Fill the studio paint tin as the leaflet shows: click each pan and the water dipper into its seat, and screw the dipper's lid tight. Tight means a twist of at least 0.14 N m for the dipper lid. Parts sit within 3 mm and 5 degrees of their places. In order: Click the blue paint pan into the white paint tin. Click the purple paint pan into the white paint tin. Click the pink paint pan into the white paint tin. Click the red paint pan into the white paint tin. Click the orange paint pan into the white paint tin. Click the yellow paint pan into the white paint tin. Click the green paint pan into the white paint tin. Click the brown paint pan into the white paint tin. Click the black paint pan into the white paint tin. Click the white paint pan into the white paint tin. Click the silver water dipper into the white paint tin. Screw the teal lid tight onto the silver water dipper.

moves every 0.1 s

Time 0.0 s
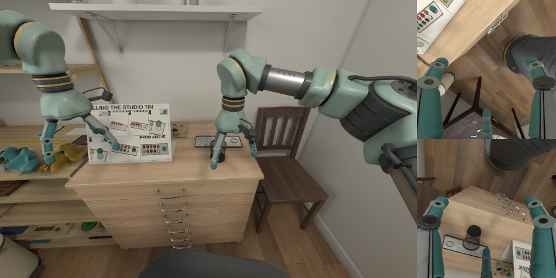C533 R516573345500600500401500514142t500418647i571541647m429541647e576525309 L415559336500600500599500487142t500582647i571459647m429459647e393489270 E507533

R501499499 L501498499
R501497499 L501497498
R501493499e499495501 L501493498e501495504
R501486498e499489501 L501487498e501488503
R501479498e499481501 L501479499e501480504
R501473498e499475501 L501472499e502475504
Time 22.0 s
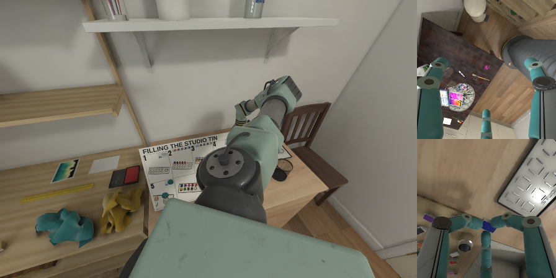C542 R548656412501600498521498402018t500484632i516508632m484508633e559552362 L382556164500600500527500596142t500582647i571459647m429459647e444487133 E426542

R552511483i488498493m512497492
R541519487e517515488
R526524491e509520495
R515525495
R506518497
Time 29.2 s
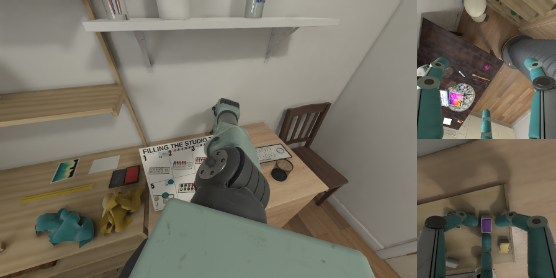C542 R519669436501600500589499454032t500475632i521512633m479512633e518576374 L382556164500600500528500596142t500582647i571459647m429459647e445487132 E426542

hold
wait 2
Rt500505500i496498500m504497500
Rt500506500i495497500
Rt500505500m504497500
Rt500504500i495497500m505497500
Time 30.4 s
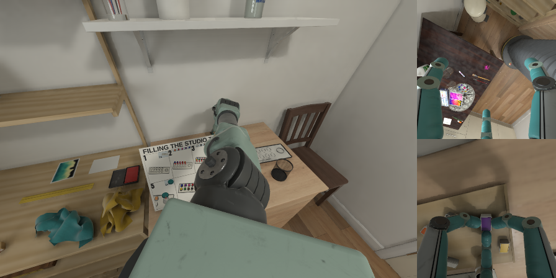C542 R519669436501600500589499454019t500480632i515509632m486508631e518576374 L382556164500600500527500596142t500582647i571459647m429459647e444487133 E426542

Rt500507496i492494494m506496496
R500497498
R500494498
R501490498
R501483499
R501478498
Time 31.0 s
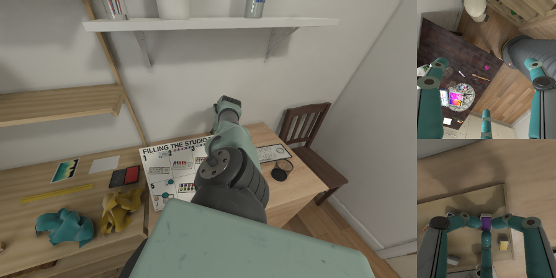C542 R519667436501600500589499454019t500481633i515509632m486508631e520572375 L382556164500600500528500596142t500582647i571459647m429459647e445487132 E426542

R501481498i493493495
R501488498
hold
hold
hold
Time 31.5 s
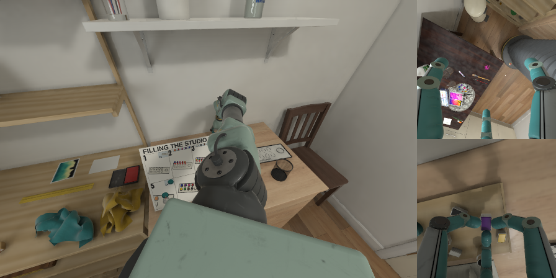C542 R519662436501600500589499454019t500481633i515509633m486508631e523568375 L382556164500600500527500596142t500582647i571459647m429459647e444487133 E426542

Rt500507495i493492494m505496497
R503496497500500501500
R508493494
R519490489501499501500
R533489482501497502500
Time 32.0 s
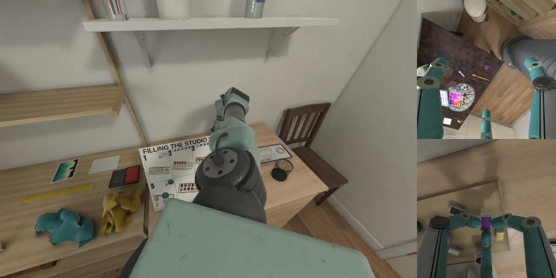C542 R521661435500600500589500454019t500480633i515509632m486507632e526565375 L382556164500600500528500596142t500582647i571459647m429459647e445487132 E426542

R548490474501495503500
R558493469502494504500t500508495i494492494m504497498
R564496465502494504500
R566498464502493503500
R566498464502493503500
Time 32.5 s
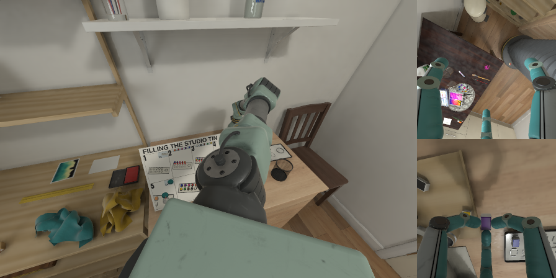C542 R543659423496600502592505461019t500480633i515509632m487507632e549555368 L382556164500600500527500596142t500582647i571459647m429459647e444487133 E426542

R565498464502493503500
R562501466502494504500
R558507469502494503500
R546514475
R532519482501497501500t500508494i494491494m503497498
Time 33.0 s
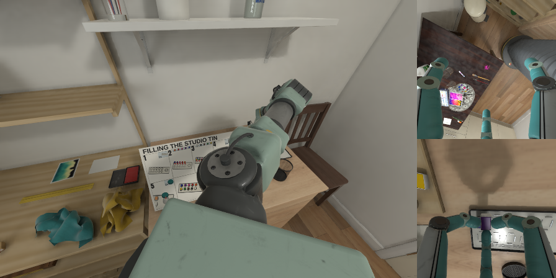C542 R567661410491599505595510470019t500480633i515509632m487507632e566554357 L382556164500600500528500596142t500582647i571459647m429459647e444487133 E426542

R518518489
R508513495
R504507498e504511496
Re502505497
hold
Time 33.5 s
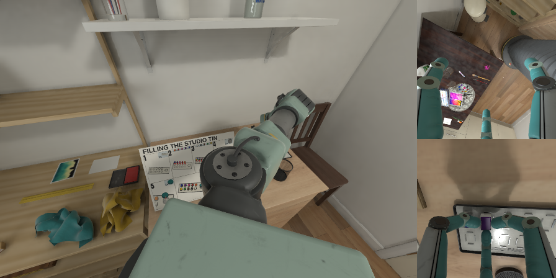C542 R571667408491599505595510471019t500480632i515509632m487507632e569560354 L382556164500600500528500596142t500582647i571459647m429459647e444487133 E426542

hold
hold
Rm502497499
R500498499
hold
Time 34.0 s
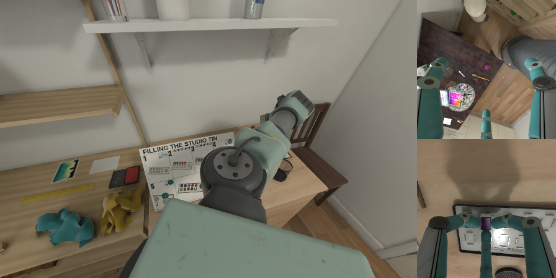C542 R572668408491599505595510471019t500480632i515509632m486507632e569560355 L382557164500600500527500596142t500582647i571459647m429459647e443487133 E426542

R501498498
R502499497501501500500
R502500497501502500500
hold
R501501498
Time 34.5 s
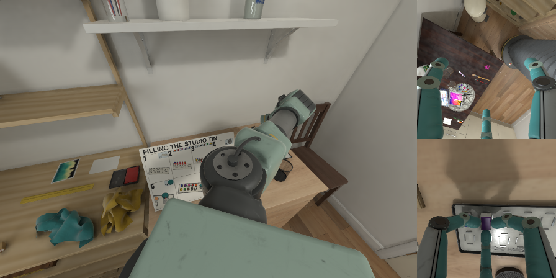C542 R572668407491599506595510470019t500480632i515509632m486506632e569560354 L382557164500600500527500596142t500582647i571459647m429459647e444487133 E426542

R501503499
R501505498
R501504497
R501505497
R501507497
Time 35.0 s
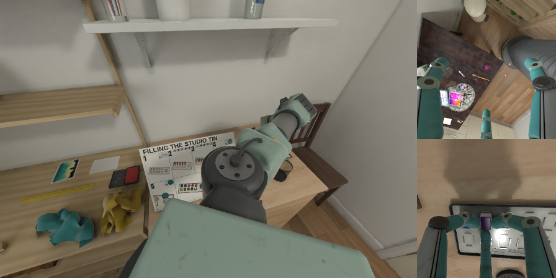C542 R572670407491599506595510470019t500480632i515508632m486506632e571562353 L382557164500600500528500596142t500582647i571459647m429459647e444487133 E426542

R500509498
hold
R500507499m501500501
hold
hold
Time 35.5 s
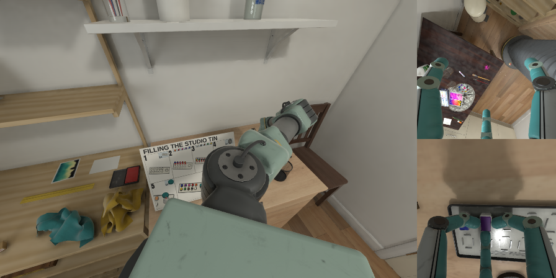C542 R572671407491599507595510470019t500480631i516509631m487506631e572566352 L382557164500600500527500596142t500582647i571459647m429459647e444487134 E426542

hold
R500499500t500507497i494492497m500500501
R500495501t500506498i495494498m499501501
R500491501t500504498i496495498
R500487501t500503498i497496498m499501500e504493498
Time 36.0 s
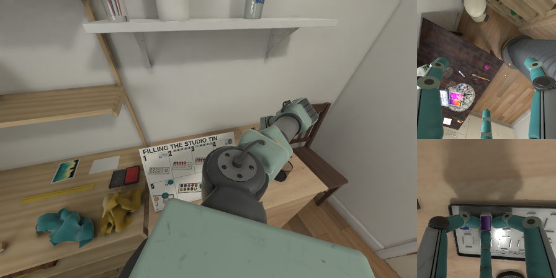C542 R572670407491599506595510470019t500480632i516509633m486507632e572565351 L382557164500600500527500596142t500582647i571459647m429459647e443487133 E426542

R500485500t500502499i497497498m502500498e504490497
R500485499m502501498
Rt500501501i497500499m502500499
R501494498i499501500
Rt500499501i500501501m499500501
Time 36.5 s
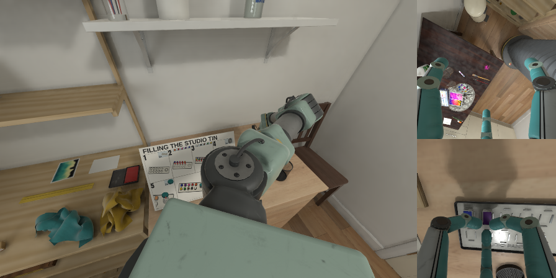C542 R572665407491599506595510470014t500483632i512507631m488507631e573561351 L382556164500600500527500596142t500582647i571459647m429459647e444487133 E426542

Rt500501500i499500500m501500500
Rt500501501i501501502m499501502
hold
R499495499t500492501i509505501m491505501
R497490498t500492500
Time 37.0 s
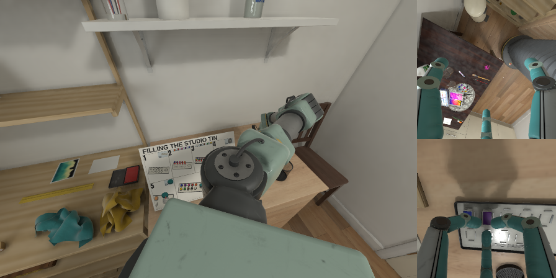C542 R572665407491599506595510470024t500479633i517510633m483510633e573561350 L382556164500600500528500596142t500582647i571459647m429459647e444487133 E426542

R490483498500499500500
R480478496500498500500
R465479494499496499500
R450485492499494499500
R438491490499493499500
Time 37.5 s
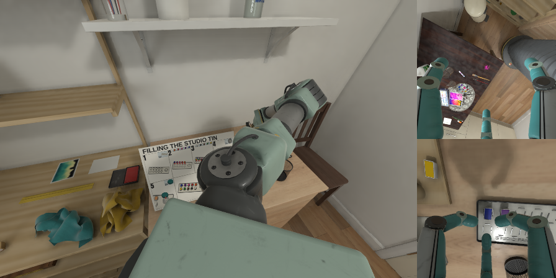C542 R559658406492600505596509474033t500476632i521512633m479512633e571551352 L382556164500600500527500596142t500582647i571459647m429459647e444487133 E426542

R432496490500492498500
R429498489500492498500e470485522
R428499489499492498500
R428499489499492499500
R429499490499492498500
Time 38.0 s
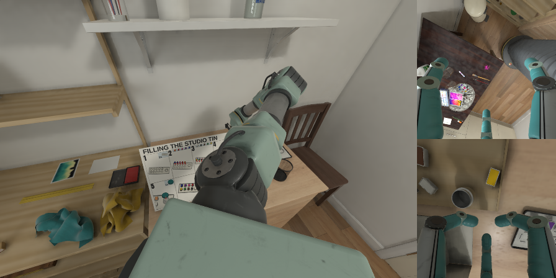C542 R531658402495600503599506485033t500476632i521512633m479512633e560545361 L382556164500600500527500596142t500582647i571459647m429459647e444487133 E426542

R429499489499491498500
R429499489499491498500
R429498488499491498500e471517516
R430498488499492498500e470520515
R430498489499492498500
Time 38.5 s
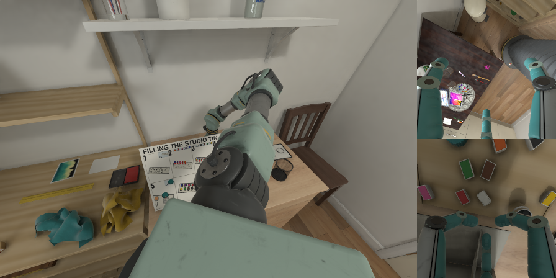C542 R502658398497600501600503497033t500476632i521512633m479512633e547549369 L382556164500600500528500596142t500582647i571459647m429459647e444487133 E426542

R430498489499492499500
R432501489499492499500
R436504490500493499500
R447509491500494499500
R462513493500496499500
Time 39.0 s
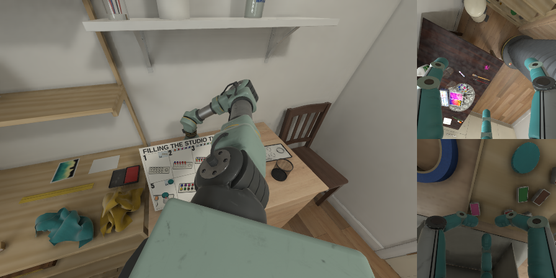C542 R476660395499600500600501507033t500476632i521512633m479512633e531559374 L382556164500600500528500596142t500582647i571459647m429459647e445487133 E426542

R478514495
R490510498
R497505499
hold
R500499499
hold
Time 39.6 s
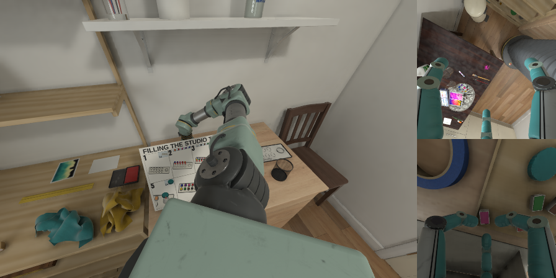C542 R472663394500600499600500509033t500476632i521512633m479512633e526563375 L382556164500600500527500596142t500582647i571459647m429459647e445487133 E426542

hold
hold
R499503499500497500500
R498508498501495500500
R497513498501495500500
R498513498
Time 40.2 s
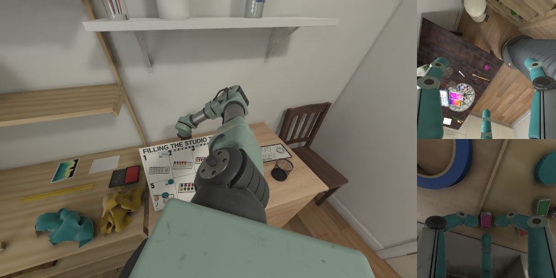C542 R471666394500600500599500513033t500476632i521512633m479512633e524564375 L382556164500600500527500596142t500582647i571459647m429459647e445487133 E426542

R499509499500498500500
hold
hold
hold
hold
Rt500506500i496497500m504497500
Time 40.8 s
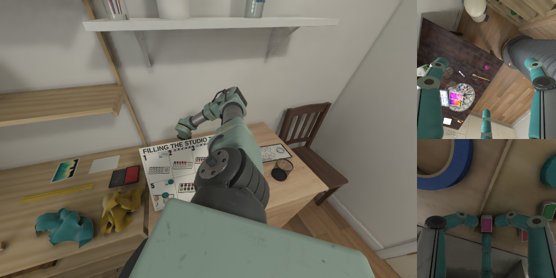C542 R470668394500600500599500514033t500476632i521512633m479512633e523566375 L382556164500600500527500596142t500582647i571459647m429459647e445487133 E426542

hold
Rt500505500i495498500m504498500
Rt500503500i495498500m505498500
Rt500503500i495498500m505498500
Rt500499500i499499500m501500500
Rt500501498i496497496m503498497
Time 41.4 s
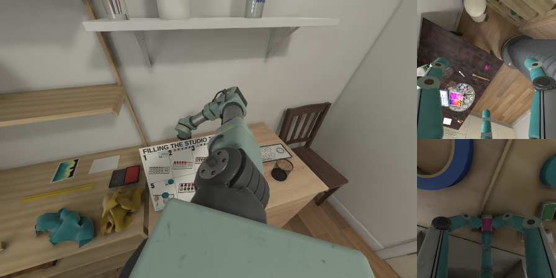C542 R470668394500600500599500514021t500482633i516510634m484509634e523566375 L382556164500600500527500596142t500582647i571459647m429459647e445487133 E426542

Rt500504497i493495494m507496495
Rt500506495i491494493m508495494
Rm507496496
Ri492494494
R501497499t500506496m505497497
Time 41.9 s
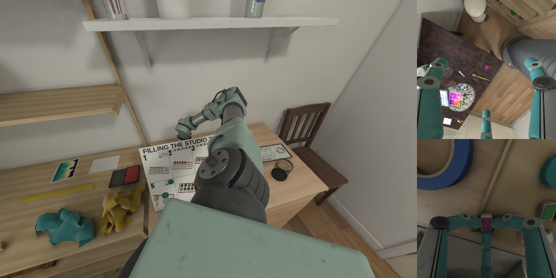C542 R470668394500600500599500514019t500481632i515510632m486508631e523566375 L382556164500600500527500596142t500582647i571459647m429459647e445487133 E426542

R501495499i493493494
R501492499
R500487499
R500480499
R501479499
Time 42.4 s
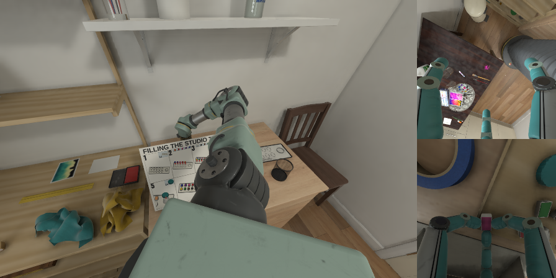C542 R470665394500600500599500514019t500481632i515510632m486508631e524564375 L382556164500600500527500596142t500582647i571459647m429459647e445487133 E426542

Ri493492494
hold
hold
R500498499t500507496i494491494m504497498
hold
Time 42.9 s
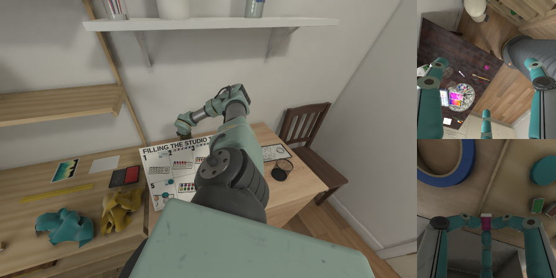C542 R470662394500600500599500514019t500481632i515510632m487508631e526563375 L382556164500600500528500596142t500582647i571459647m429459647e445487133 E426542

R501497499
R503493499
R508487500
R519481502501502501500i494491494m503497498
R533479504501504501500
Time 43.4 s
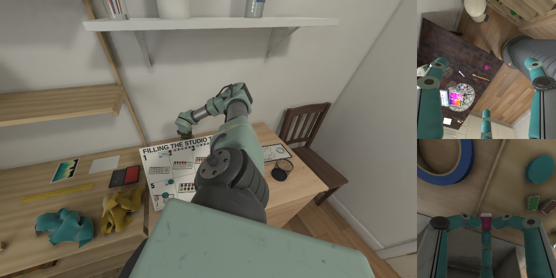C542 R472659394500600500599500514019t500481632i515509632m487507631e528561375 L382556164500600500527500596142t500582647i571459647m429459647e445487133 E426542

R550483507501506501500
R563490508500508501500
R571495509500509502500i494490494m502498499e539475487
R574497510501509502500e540476484
R574498510501509502500e538480483
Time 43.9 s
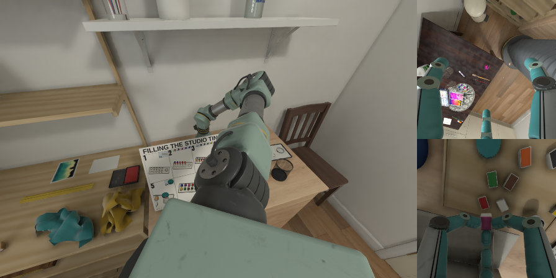C542 R493655397498600501600502505019t500481632i515509632m487507631e544550370 L382556164500600500528500596142t500582647i571459647m429459647e445487133 E426542

R574498510501509502500
R574499510501509502500
R574498510501510502500
R574498510501510502500e531494481
R575498510501510502500e532500480
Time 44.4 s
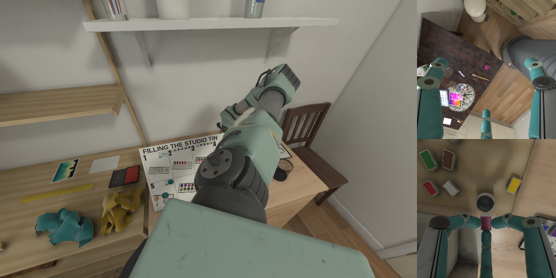C542 R526655402495600503599505490019t500481633i515509632m487507631e557544363 L382556164500600500527500596142t500582647i571459647m429459647e444487133 E426542

R575498510501509502500m501498499e533504478
R575499510501509502500e531508478
R574498510501509502500e529514480
R574499509501509502500e527518480
R573500509501509502500e523523483
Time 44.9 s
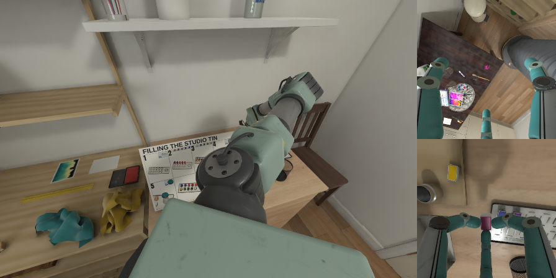C542 R556655407493600505597508477019t500481633i515509632m487507631e569548354 L382556164500600500527500596142t500582647i571459647m429459647e444487133 E426542

R570503509501509501500e519528485
R559510508500507501500e511534491 Le499500500
R546519506500505501500
R530526503t500508495m500499500
R517528502e497539498
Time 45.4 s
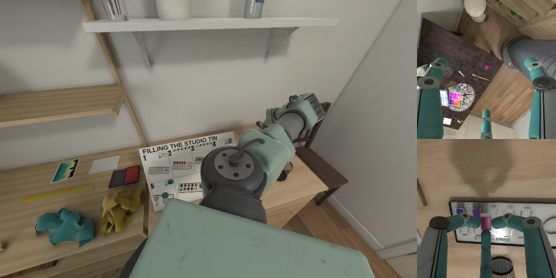C542 R579661410491599506594510468019t500481633i515509632m487507632e574562350 L381556164500600500527500596142t500582647i571459647m429459647e443487133 E426542

R507521500e498528498
R503512499e500519497
Rt500505496i496493496m499500500
hold
R501499499t500505497i496495497m502500498
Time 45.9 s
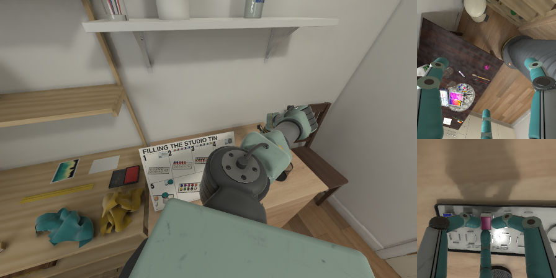C542 R581667410491599506594510468019t500481632i515509632m486506632e574570349 L381556164500600500527500596142t500582647i571459647m429459647e444487133 E426542

Rt500504498i497496498m502501499
hold
Ri497495497
Rt500505497i495495496m502499499
Rm502498498
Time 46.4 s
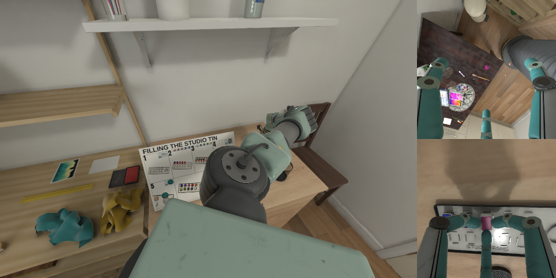C542 R581667410491599506594510468019t500481632i516509633m487507631e573570349 L382556164500600500528500596142t500582647i571459647m429459647e443487133 E426542

R502499498500501500500
R503500497
R503501497e503507496
R501501498
R500502499i495494495
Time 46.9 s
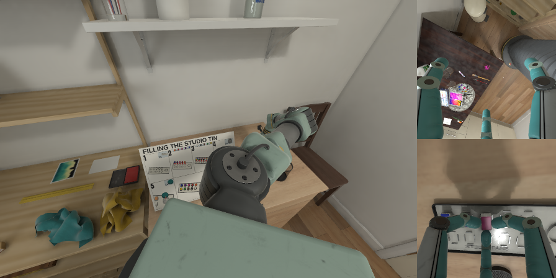C542 R581668409491599506594510467019t500481632i515509633m486507631e574571348 L382556164500600500527500596142t500582647i571459647m429459647e444487133 E426542

R500503499
R501504498t500506497m503498498e501509496
R501504497e502510495
R501506497m503497498e502513494
R501509498t500506496i494493496
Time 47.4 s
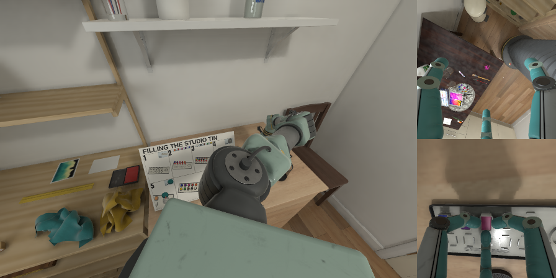C542 R581669409492599506594510467019t500481632i515509632m486506630e575574347 L382556164500600500527500596142t500582647i571459647m429459647e444487133 E426542

R501509498t500507495i493493495m504497497
Rm504498498
R501505499500500500500t500507496m503498499
Rm503499500
hold
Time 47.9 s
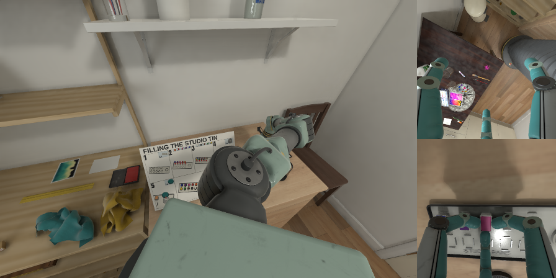C542 R582670410492599507594510467018t500480632i516509631m487505629e575576347 L382556164500600500528500596142t500582647i571459647m429459647e444487134 E426542

hold
R500500500t500506497i495494497m500500501
R500495501t500505498i497495498m499501502
R500491501t500504499i497496499m498501503e503496499
R500488501t500503498i498497499m497501502e505496495
R500486500t500502498m498501501
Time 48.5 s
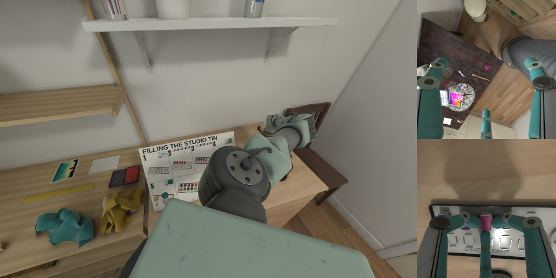C542 R581669409492599506594510467019t500481632i516509633m486506631e575575346 L382556164500600500527500596142t500582647i571459647m429459647e443487133 E426542

R501486499m501502499
R501490498t500501501i497499499m503501499
R501494498
Rt500499502i500501501m500501501
Rt500500501i499500500m501500500
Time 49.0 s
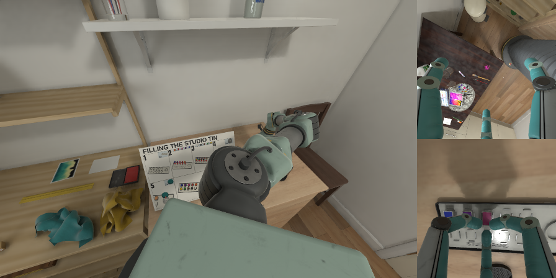C542 R581665410492599506594510467015t500483632i513507631m487508631e576573345 L382556164500600500527500596142t500582647i571459647m429459647e444487133 E426542

Rt500501501i502501502m499500502
Rm499500501
R500495499t500493500i508505501m492504501
R498490498t500492500
R490483498500499500500
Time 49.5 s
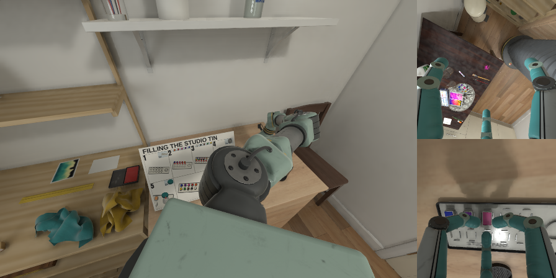C542 R581665410492599506594510467027t500478633i518511633m481510633e577572345 L382556164500600500528500596142t500582647i571459647m429459647e444487133 E426542

R479478497500496500500
R463478496500493499500
R447484494500489498500
R436491493500486498500
R429496492500484498500e488484514
